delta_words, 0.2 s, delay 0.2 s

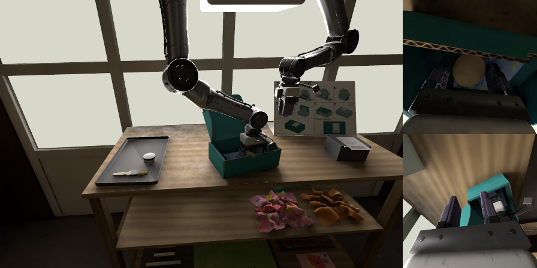R 349 275 803, 0 100 0, -2 0 -100, 40. L 203 449 722, 0 100 0, -95 0 -32, 71. Base. Camera 480, -1 43 90, 100 2 0

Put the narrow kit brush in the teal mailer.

R right 0 L up 37 B500500500
